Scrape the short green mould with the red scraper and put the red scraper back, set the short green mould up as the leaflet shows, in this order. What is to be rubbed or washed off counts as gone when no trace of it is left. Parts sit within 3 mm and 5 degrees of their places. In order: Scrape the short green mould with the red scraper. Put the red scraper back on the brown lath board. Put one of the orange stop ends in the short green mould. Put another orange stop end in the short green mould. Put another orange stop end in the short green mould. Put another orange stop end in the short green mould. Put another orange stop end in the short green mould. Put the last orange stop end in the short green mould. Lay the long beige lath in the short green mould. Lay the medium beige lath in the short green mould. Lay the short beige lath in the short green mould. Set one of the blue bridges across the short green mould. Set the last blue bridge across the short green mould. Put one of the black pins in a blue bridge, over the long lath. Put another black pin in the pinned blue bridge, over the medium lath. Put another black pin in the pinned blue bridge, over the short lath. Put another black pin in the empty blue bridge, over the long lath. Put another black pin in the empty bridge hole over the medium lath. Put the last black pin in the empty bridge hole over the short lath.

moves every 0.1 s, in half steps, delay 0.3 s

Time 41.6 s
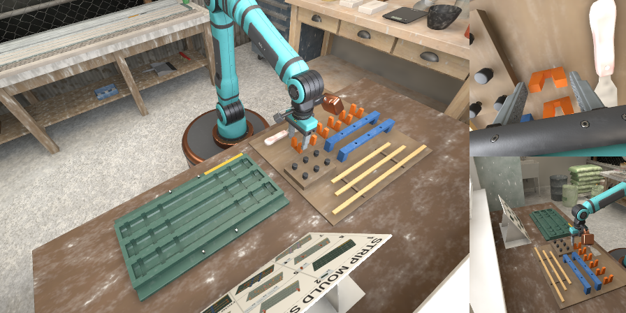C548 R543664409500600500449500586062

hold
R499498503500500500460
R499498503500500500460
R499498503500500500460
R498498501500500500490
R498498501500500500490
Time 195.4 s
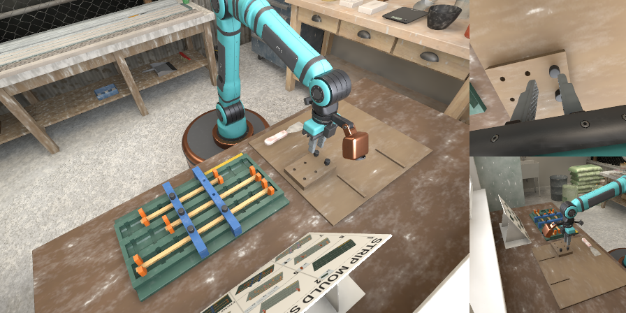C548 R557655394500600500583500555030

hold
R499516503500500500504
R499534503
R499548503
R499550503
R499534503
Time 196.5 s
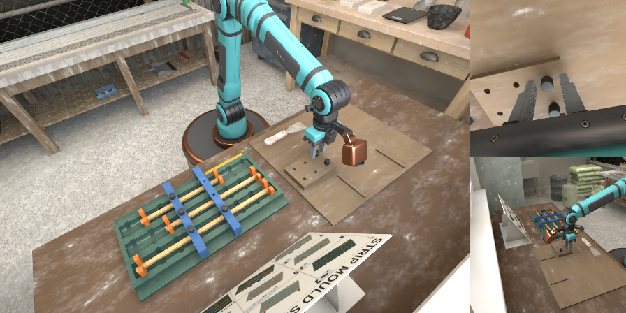C548 R558664395500600500583500555034

hold
hold
hold
hold
hold
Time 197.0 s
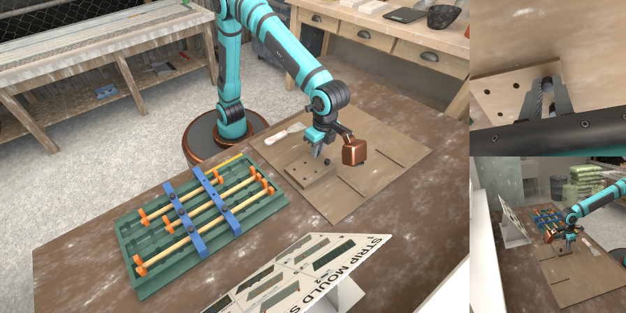C548 R558664395500600500583500555016

R501494502
R501480502
R498462501
R491434499
R478414494
R448416478
R413432461
R384456447
R371472442
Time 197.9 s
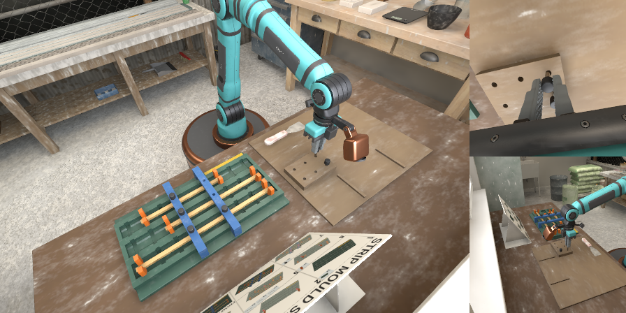C548 R557657394500600500583500555016

R366482439
R363486438
R363490438
R361490437
R361492439
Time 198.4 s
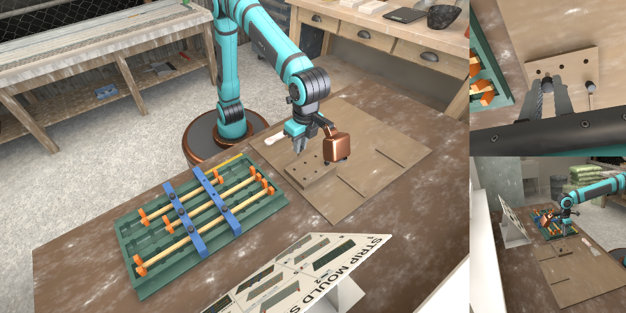C548 R537648385501600501583499555016

R361490439
R363490438
R363490438
R363492438
R363492438
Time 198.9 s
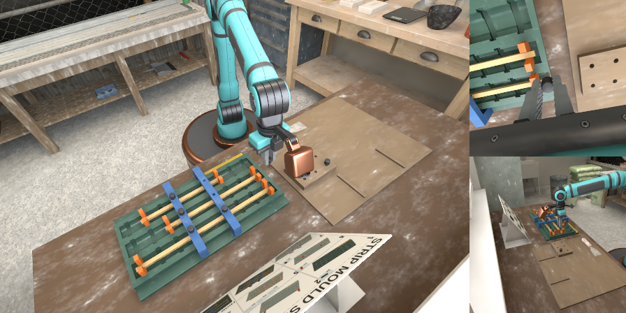C548 R509646371501600500583499555016

R366496439
R371500442
R393512452
R419522464
R451522481
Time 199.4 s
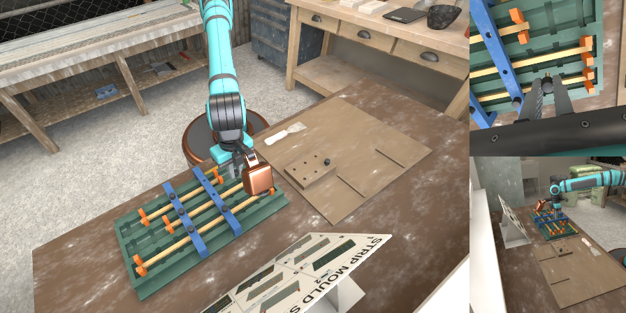C548 R483645359501600500583499555016

R475512491
hold
hold
hold
hold
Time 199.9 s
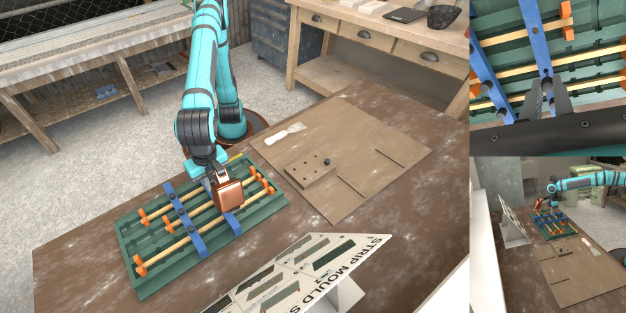C548 R470649353500600501584500555016

R499504503
R498512501
R498522501
R498528501
R499530503
R501532502
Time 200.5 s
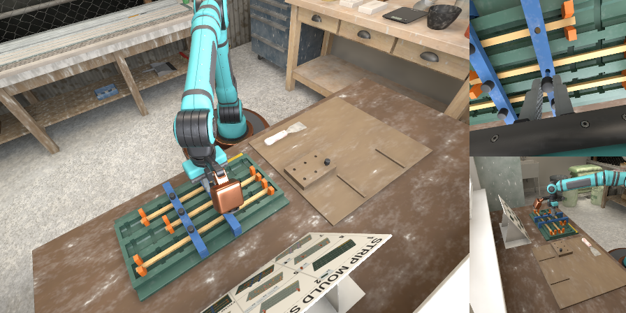C548 R470649353500600500583500555016

R501532502
R501530502
R499522503
hold
hold
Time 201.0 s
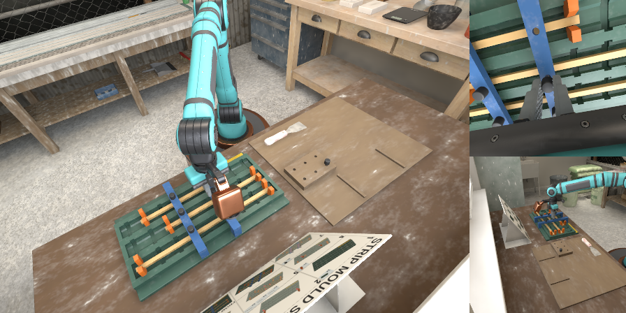C548 R470656353500600500583500555016

hold
R499500503500500500514
hold
hold
hold
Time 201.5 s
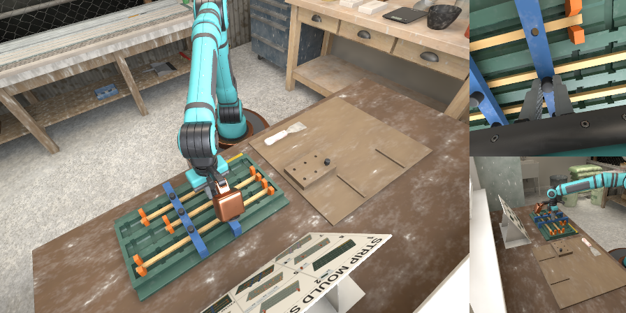C548 R470658353500600500583500555016

R501486502
R501470502
R516452509
R543440517
R581446530
R615462540
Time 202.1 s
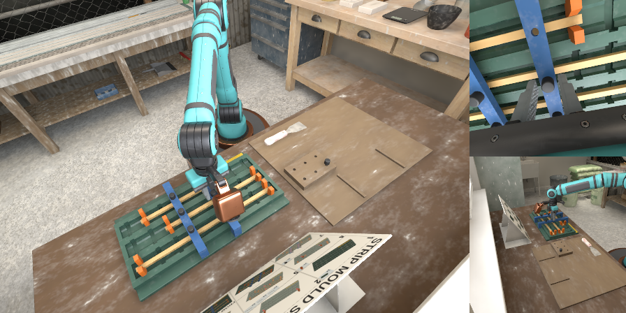C548 R470657352500600500583500555030

R635484547
R647498551
R651506554
R651508554
R651510554
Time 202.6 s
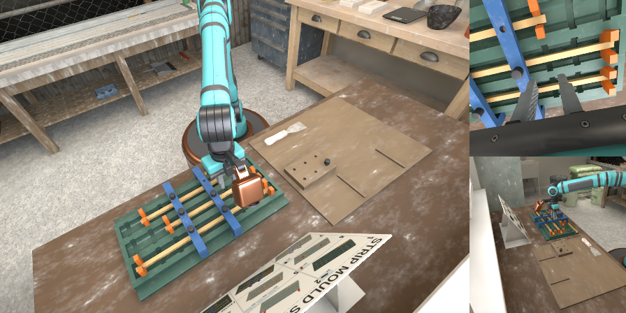C548 R484649357500600500583500555030

R651510554
R653508553
R653508553
R653510553
R653510553
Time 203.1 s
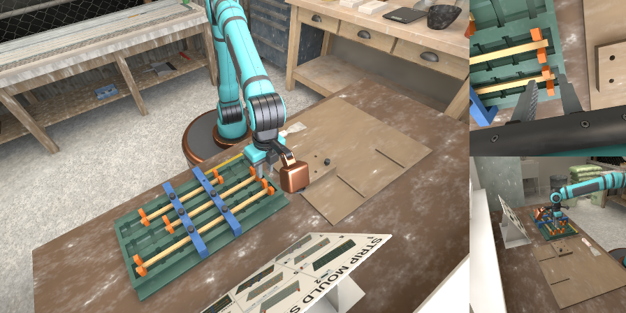C548 R513651367499600500583500555030

R651510554
R650510552499500498500
R638508548
R620508542
R588506532
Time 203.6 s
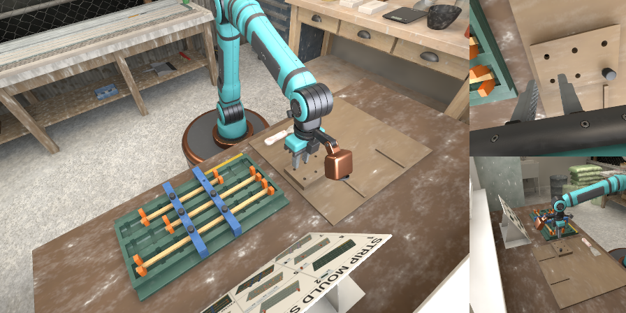C548 R545654378499600500583501555030

R553502520
hold
hold
hold
hold
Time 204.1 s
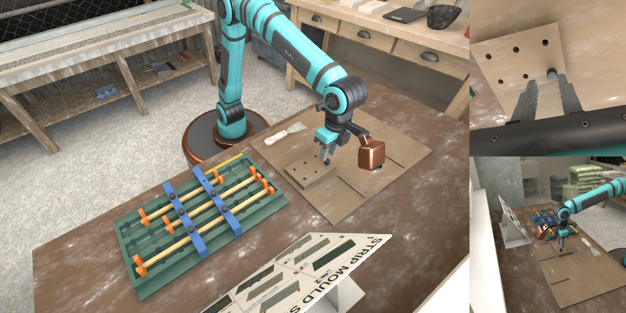C548 R564656384500600500583500555030

R501516502500500500504
R501534502
R501548502
R501550502
R499534503
R499518503
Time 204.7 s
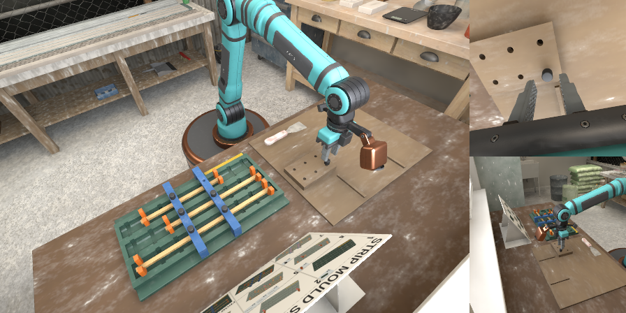C548 R565658384500600500583500555034

hold
R499500503
hold
hold
R501498502500500500466
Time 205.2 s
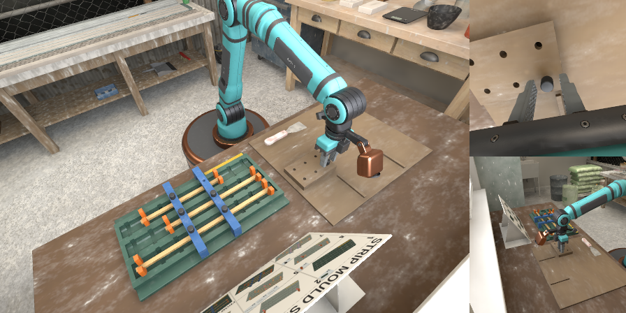C548 R565664384500600500583500555034

hold
hold
hold
hold
hold
hold
